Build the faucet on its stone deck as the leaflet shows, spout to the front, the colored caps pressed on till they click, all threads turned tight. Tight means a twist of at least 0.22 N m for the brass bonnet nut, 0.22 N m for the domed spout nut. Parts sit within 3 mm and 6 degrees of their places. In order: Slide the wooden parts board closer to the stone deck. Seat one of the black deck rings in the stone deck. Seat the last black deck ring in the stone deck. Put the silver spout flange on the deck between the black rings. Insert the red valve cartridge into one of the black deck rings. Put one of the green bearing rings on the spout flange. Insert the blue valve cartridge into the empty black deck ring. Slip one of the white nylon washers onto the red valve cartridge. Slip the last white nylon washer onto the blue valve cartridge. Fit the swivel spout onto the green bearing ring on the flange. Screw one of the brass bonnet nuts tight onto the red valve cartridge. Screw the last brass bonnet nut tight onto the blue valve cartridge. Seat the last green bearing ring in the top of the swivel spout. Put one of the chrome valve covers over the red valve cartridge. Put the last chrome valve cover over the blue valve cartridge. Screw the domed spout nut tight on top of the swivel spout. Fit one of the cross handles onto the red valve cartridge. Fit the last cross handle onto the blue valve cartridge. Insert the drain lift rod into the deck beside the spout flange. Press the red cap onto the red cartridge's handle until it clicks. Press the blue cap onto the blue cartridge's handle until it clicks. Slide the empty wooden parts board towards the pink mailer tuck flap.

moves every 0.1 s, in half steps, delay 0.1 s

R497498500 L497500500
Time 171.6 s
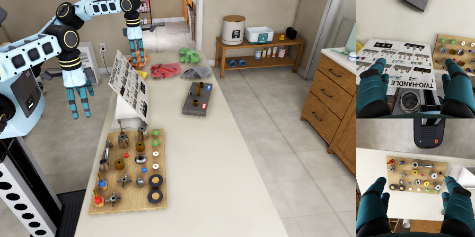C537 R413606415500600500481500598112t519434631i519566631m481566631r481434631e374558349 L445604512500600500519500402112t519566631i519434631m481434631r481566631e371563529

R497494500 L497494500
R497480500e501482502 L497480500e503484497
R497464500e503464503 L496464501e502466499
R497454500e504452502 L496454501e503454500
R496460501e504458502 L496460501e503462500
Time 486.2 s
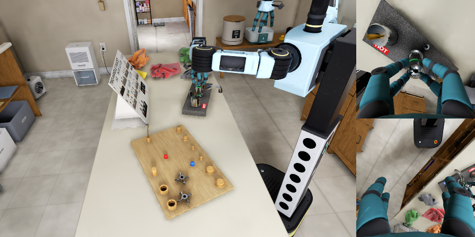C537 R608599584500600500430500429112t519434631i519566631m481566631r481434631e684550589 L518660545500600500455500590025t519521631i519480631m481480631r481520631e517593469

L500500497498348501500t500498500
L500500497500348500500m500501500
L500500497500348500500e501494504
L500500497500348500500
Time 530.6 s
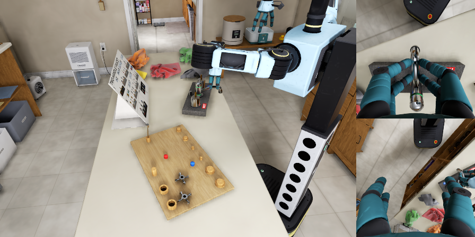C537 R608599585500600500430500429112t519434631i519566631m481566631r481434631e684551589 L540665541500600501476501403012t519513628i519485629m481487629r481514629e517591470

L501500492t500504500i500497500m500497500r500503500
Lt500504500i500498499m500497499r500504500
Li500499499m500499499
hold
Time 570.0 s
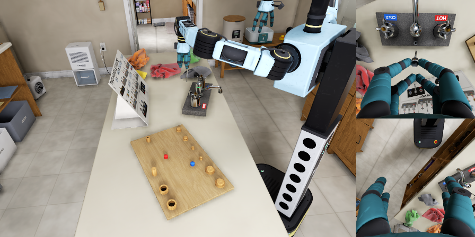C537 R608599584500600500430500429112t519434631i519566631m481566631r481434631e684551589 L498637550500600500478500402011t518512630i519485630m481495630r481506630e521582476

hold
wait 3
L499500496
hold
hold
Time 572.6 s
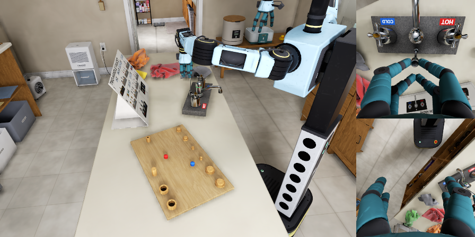C537 R608599584500600500430500429112t519434631i519566631m481566631r481434631e684551589 L502650549506600502478504402011t518512630i519485630m481495630r481506630e519588473

L502520499
L503514497
hold
L503502497
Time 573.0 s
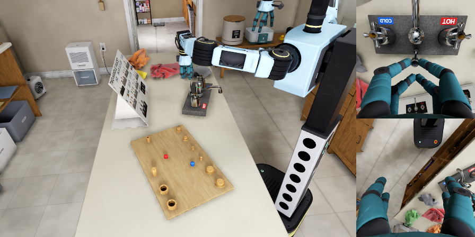C537 R608599585500600500430500429112t519434631i519566631m481566631r481434631e684551589 L502653549506600502478503402011t518512630i519485630m481495630r481506630e519589474

hold
hold
L500510497
L500522497
L500528497
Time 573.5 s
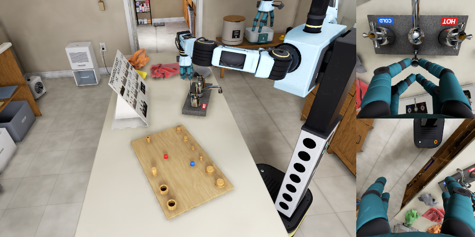C537 R608599584500600500430500429112t519434631i519566631m481566631r481434631e684551589 L502654549506600502478503402011t518512630i519485630m481495630r481506630e519589474

L502526499
hold
L502508499
hold
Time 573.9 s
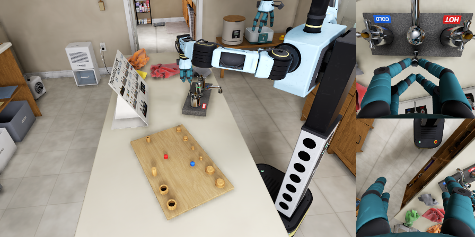C537 R608599584500600500430500429112t519434631i519566631m481566631r481434631e684551589 L502658549506600502478503402011t518512630i519485630m481495630r481506630e519591474

Lt500495498i500509497m500508496r500492496
Lt500498499i500503499m500503499r500497499
Lt500501500i500499500m500499500r500501500
Lt500503500i500497500m500497500r500503500
Lt500505500i500495500m500495500r500505500
Lt500509500i500491500m500488500r500512500
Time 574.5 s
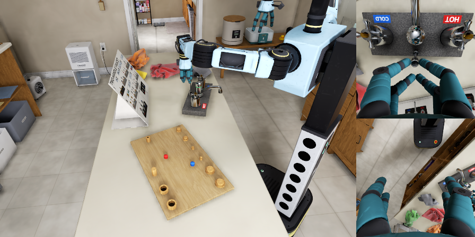C537 R608599584500600500430500429112t519434631i519566631m481566631r481434631e684551589 L502658549506600502478503402015t518514630i519483631m481492631r481508630e518591474

Lt500506500i500495500m500488500
Li500500501
L503496497i500502500m500495500r500504500e501494507
L503484497500500503500e501488507
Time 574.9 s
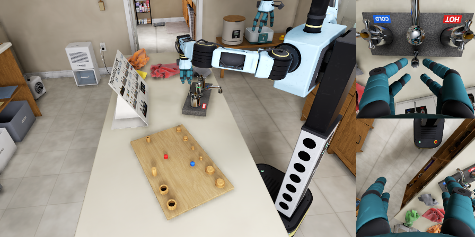C537 R608599584500600500430500429112t519434631i519566631m481566631r481434631e684551589 L502658549506600502478503402027t518521630i519478631m481481631r481519631e518592474

L502468499500502506500t500500501i500501500e503478503
L502454499498500510500
L503450497498500510500r500501500
L503460497
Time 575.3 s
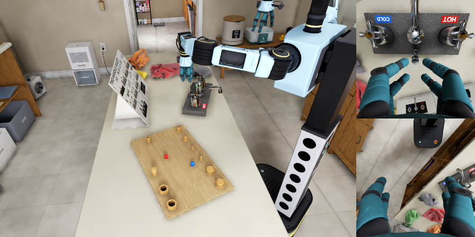C537 R608599584500600500430500429112t519434631i519566631m481566631r481434631e684551589 L502655549504600501478502403026t518521631i519479631m481480631r481520631e519589474

L502476499498500504500
hold
L502496499
hold
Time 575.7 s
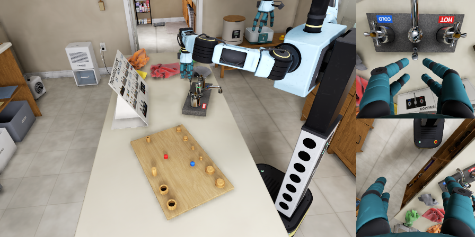C537 R608599584500600500430500429112t519434631i519566631m481566631r481434631e684551589 L502650549500600500478500402026t518521631i519479631m481480631r481521631e519586474

hold
hold
hold
hold
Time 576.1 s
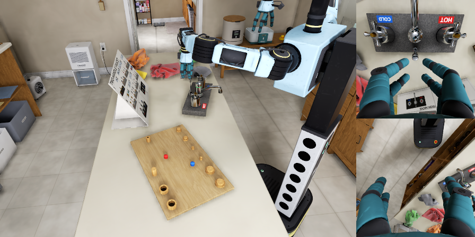C537 R608599584500600500430500429112t519434631i519566631m481566631r481434631e684551589 L502649549500600500478500402026t518521631i519479631m481480631r481521631e519586474

hold
hold
L495500475t500501500i500499500m500498501r500501501
L489500449
L479500413r500501500
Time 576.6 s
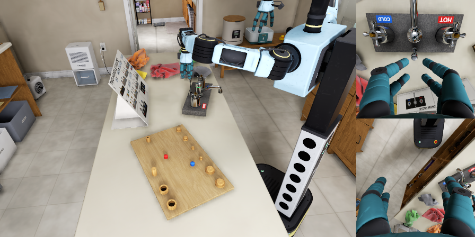C537 R608599585500600500430500429112t519434631i519566631m481566631r481434631e684551589 L502650548500600500478500402026t518521631i519479631m481479631r481521631e519586474

L473500387i500499500m500499500
L468500368e492502381
L465502362500498500500e499504381
L465502359e508508379
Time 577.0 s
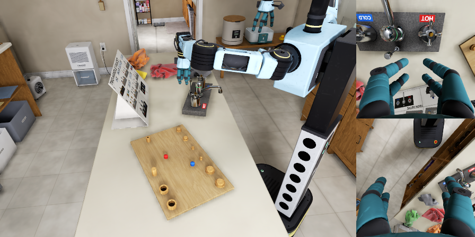C537 R608599584500600500430500429112t519434631i519566631m481566631r481434631e684551589 L497650530500600500478500402028t518522631i519478631m481478631r481522631e517587459

L465502359e516514379
L465502359e523518387
L465502359
L465502359
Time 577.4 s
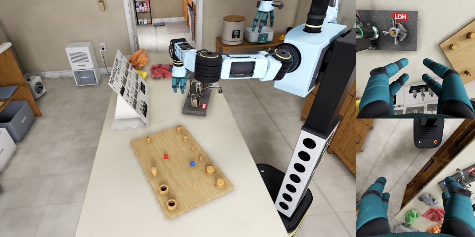C537 R608599584500600500430500429112t519434631i519566631m481566631r481434631e684551589 L491650509500600501479501402028t518522631i519478631m481478631r481522631e519588439

L465502359497498500500
L465502359
L465502359
L465502359
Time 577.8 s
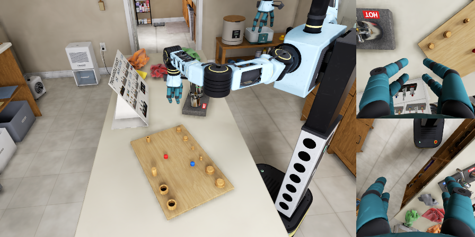C537 R608599584500600500430500429112t519434631i519566631m481566631r481434631e684551589 L486651489500600501479501402028t518522631i519478631m481478631r481522631e525593423

L465502359
L467502358498498501500
L467502358
L467502358
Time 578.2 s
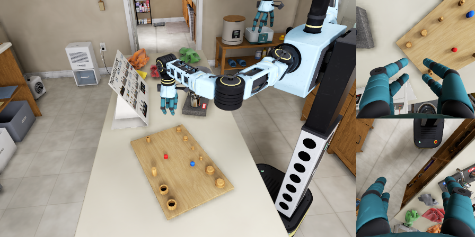C537 R608599584500600500430500429112t519434631i519566631m481566631r481434631e684551589 L480651465500600501480501402028t518522631i519478631m481478631r481522631e533597411

L465504359e537520466
L465516362e532520473
L467532371e525516479
L474560391499498498500e520512486
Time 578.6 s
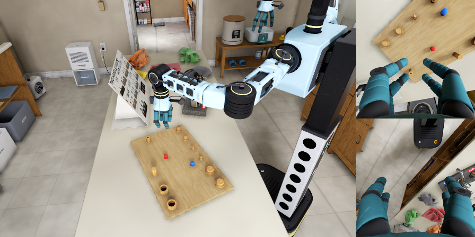C537 R608599584500600500430500429112t519434631i519566631m481566631r481434631e684551589 L474653443500600501480501402028t518522631i519478631m481478631r481522631e540600404

L482584416e512508493
L489596447
L496596470
L498574486
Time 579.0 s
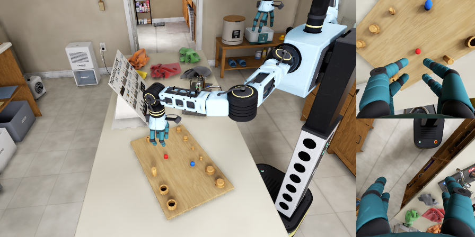C537 R608599584500600500430500429112t519434631i519566631m481566631r481434631e684551589 L471665430501600501481501402028t518522631i519478631m481478631r481522631e542602403

L502550493
L503526497500500503500
L503512500
L503504500
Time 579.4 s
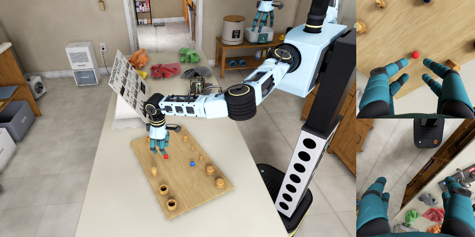C537 R608599584500600500430500429112t519434631i519566631m481566631r481434631e684551589 L471674429500600500481500402028t518522631i519478631m481478631r481522631e541602404

hold
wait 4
L504496502
hold
hold
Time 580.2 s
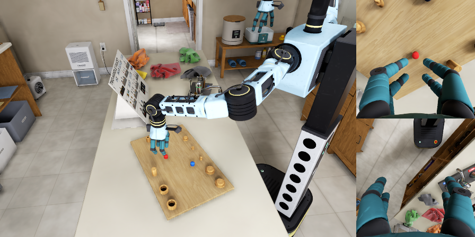C537 R608599584500600500430500429112t519434631i519566631m481566631r481434631e684551589 L471674429500600500481500402028t518522631i519478631m481478631r481522631e541602404

hold
L503512500
L501528502
L501542502
L501546502
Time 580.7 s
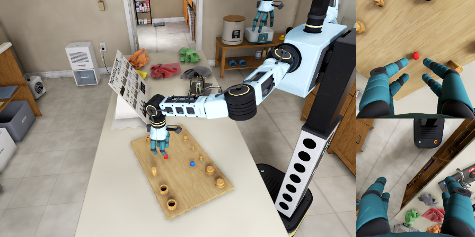C537 R608599584500600500430500429112t519434631i519566631m481566631r481434631e684551589 L471675429500600500481500402028t518522631i519478631m481478631r481522631e541602404

L500540500
L503532500
L503520500
hold
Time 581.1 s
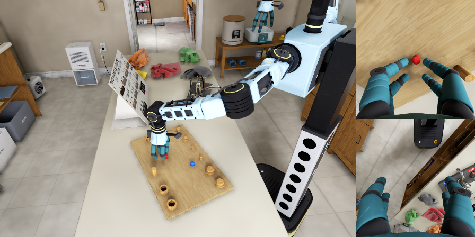C537 R608599584500600500430500429112t519434631i519566631m481566631r481434631e684551589 L471683430500600500481500402028t518522631i519478631m481478631r481522631e539601406

hold
Lt500494500i500505500m500506500r500496500
hold
Lt500494500i500505500r500496500
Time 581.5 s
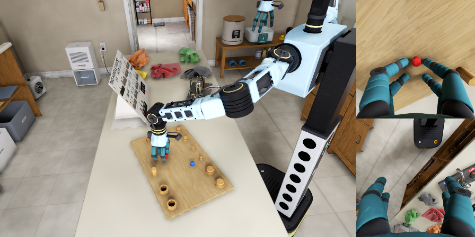C537 R608599584500600500430500429112t519434631i519566631m481566631r481434631e684551589 L471684430500600500481500402028t518522631i519478631m481478631r481522631e538601406

Lt500494500i500505500m500506500r500496500
Lt500494500i500505500m500506500r500496500
Lt500498500i500501500m500506500r500496501
Lt500500499m500506499r500496500
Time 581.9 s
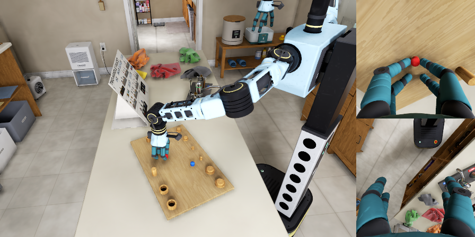C537 R608599584500600500430500429112t519434631i519566631m481566631r481434631e684551589 L471684430500600500481500402015t518514632i519483632m481486631r481516631e538601406

Lm500506500r500495500
Li500501499m500505500r500494500
Lm500505500
Lr500495500
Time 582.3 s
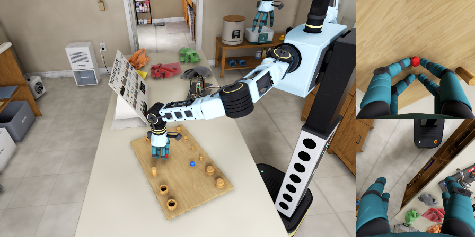C537 R608599584500600500430500429112t519434631i519566631m481566631r481434631e684551589 L471684430500600500481500402016t518515631i519483631m481492631r481511631e538601406

Lr500495500
Lt500494498i500509497m500508496r500492496
Lt500488495i500518493m500517491r500484491
Lt500484493i500525489m500523486r500478486
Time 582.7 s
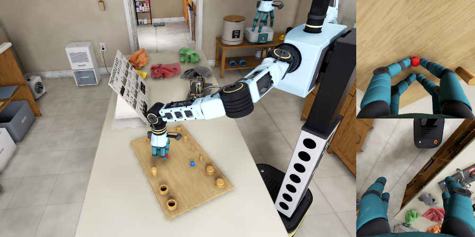C537 R608599584500600500430500429112t519434631i519566631m481566631r481434631e684551589 L471684430500600500481500402014t518514631i519484631m481495631r481507631e538601406

hold
hold
L504474505i500523489
L507452512
L518436540
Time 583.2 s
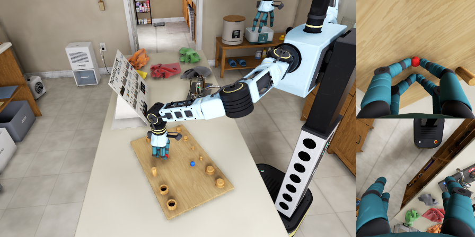C537 R608599584500600500430500429112t519434631i519566631m481566631r481434631e684551589 L471684430500600500481500402012t518513630i519485631m481496630r481506630e539601406

L531436568
L543442597
L550450615500502500500
L553454625
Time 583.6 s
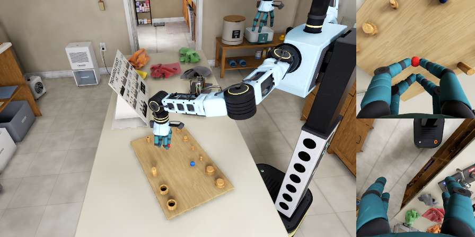C537 R608599584500600500430500429112t519434631i519566631m481566631r481434631e684551589 L473675436500600500481500402012t518513630i519485631m481496630r481506630e541601404

L556456628
L558458629
L558458631502502499500
L558458631
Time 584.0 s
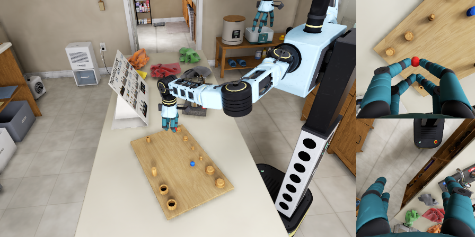C537 R608599584500600500430500429112t519434631i519566631m481566631r481434631e684550589 L482667458499600500481500402012t518513630i519485631m481496630r481506630e538599406

L558458631
L558458631500502497500
L557458630
L557460630502502499500e450468581
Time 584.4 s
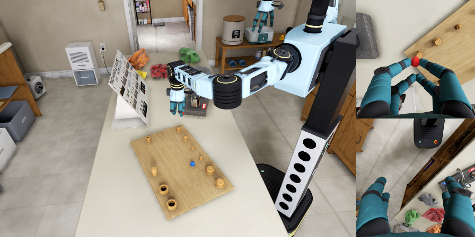C537 R608599584500600500430500429112t519434631i519566631m481566631r481434631e684550589 L491661479499600500480500402012t518513630i519485631m481496630r481506630e531597414

L558460629e453462587
L558458629501502502500
L557458627500502500500
L553462622
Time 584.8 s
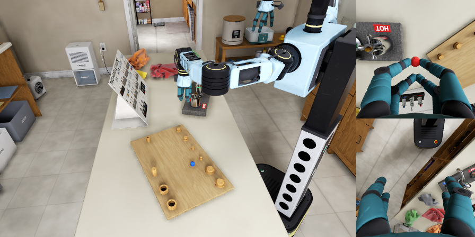C537 R608599584500600500430500429112t519434631i519566631m481566631r481434631e684550589 L499655499500600500479500402012t518513630i519485631m481496630r481506630e523591427

L550472612502502499500
L539498587
L529522559
L516534531
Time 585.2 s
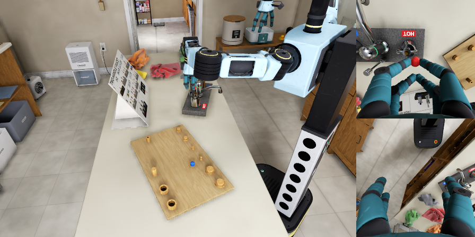C537 R608599584500600500430500429112t519434631i519566631m481566631r481434631e684551589 L507650518500600499478499402012t518513630i519485631m481496630r481506630e518587442

L509530514e497502518
L503520503
hold
L502504499
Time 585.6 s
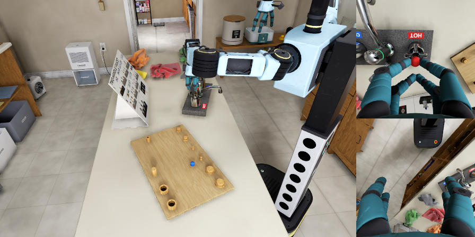C537 R608599584500600500430500429112t519434631i519566631m481566631r481434631e684551589 L508655522500600500478500403012t518513630i519485631m481496630r481506630e517588447

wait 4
L502500499
hold
hold
L502506496
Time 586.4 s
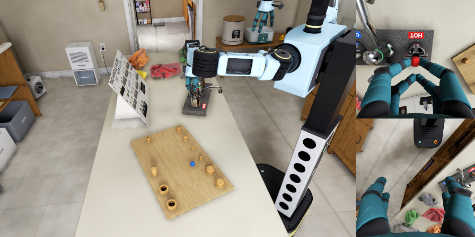C537 R608599584500600500430500429112t519434631i519566631m481566631r481434631e684551589 L508656522500600500478500403012t518513630i519485631m481496630r481506630e517588447

L502512496
L502520496
L502522496
hold
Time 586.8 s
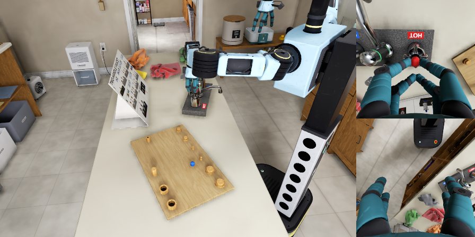C537 R608599584500600500430500429112t519434631i519566631m481566631r481434631e684551589 L508658521500600500478500403012t518513630i519485631m481496630r481506630e517588447

L502510499
hold
L502500499
hold
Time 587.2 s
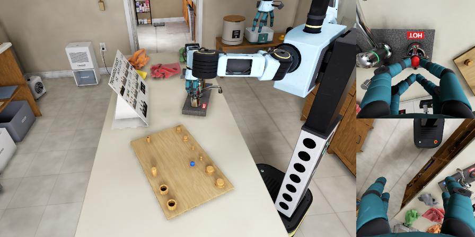C537 R608599584500600500430500429112t519434631i519566631m481566631r481434631e684551589 L508660521500600500478500403012t518513630i519485631m481496630r481506630e517589447

hold
Lt500493497i500512495m500512494r500489494
Lt500501500i500501500m500499500r500499500
Lt500502500i500498500m500498500r500502500
Lt500504500i500496500m500496500r500504500
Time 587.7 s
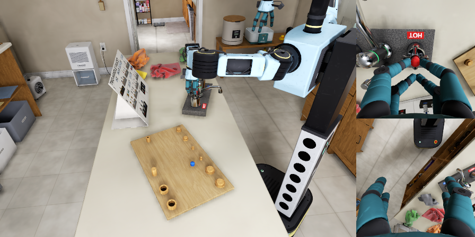C537 R608599584500600500430500429112t519434631i519566631m481566631r481434631e684551589 L508660521500600500478500403013t518514630i519484631m481495631r481507630e517589447

Lt500506500i500494500m500489500r500510500
Lt500506500i500494500m500488500r500510500
Lt500501500i500499500
Li500502500
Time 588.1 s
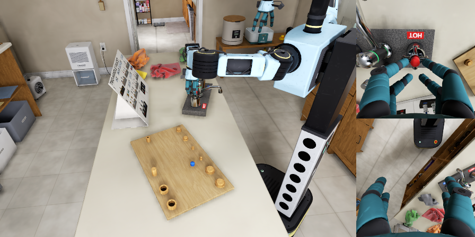C537 R608599584500600500430500429112t519434631i519566631m481566631r481434631e684551589 L508660521500600500478500403026t518521631i519478631m481485631r481516631e517589447

L502494499
L502486499
L501478502
L501476502
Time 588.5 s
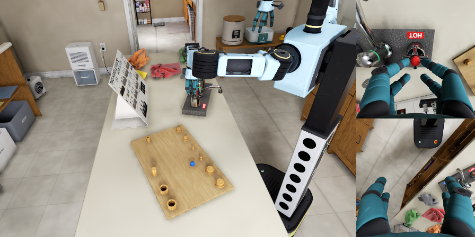C537 R608599584500600500430500429112t519434631i519566631m481566631r481434631e684551589 L508659521500600500478500403022t518519630i519481631m481481631r481518631e517589447

L501478502
hold
hold
hold
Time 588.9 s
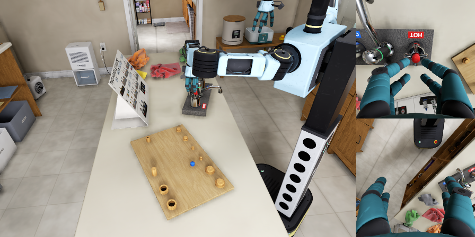C537 R608599584500600500430500429112t519434631i519566631m481566631r481434631e684551589 L508656522500600500478500403022t518519630i519481631m481481631r481518631e517588446

Lt500497500i500505500m500505500r500496500
hold
Lt500497500i500505500
Lt500497500i500505500m500505500r500496500
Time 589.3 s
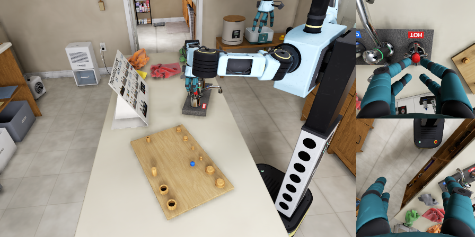C537 R608599584500600500430500429112t519434631i519566631m481566631r481434631e684551589 L508656522500600500478500403016t518516630i519484631m481485631r481516631e517588447

Lt500497500i500505500m500505500r500496500
Lt500497500i500505500r500496500
Lt500497500i500505500m500505500r500496500
Lt500497500i500505500m500505500r500496500
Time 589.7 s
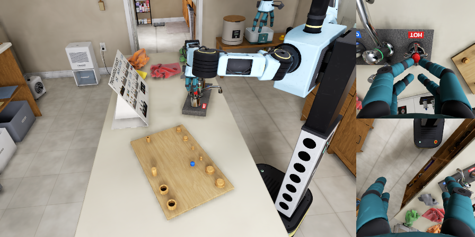C537 R608599584500600500430500429112t519434631i519566631m481566631r481434631e684551589 L508656522500600500478500403007t518513630i519490631m481490631r481512631e517588447

Lt500497500i500505500m500505500r500496500
Lt500497500i500504500m500504500r500496500
Lt500497500r500496500
Lt500496501r500496500
L502502499t500497499i500506497m500507497r500494497
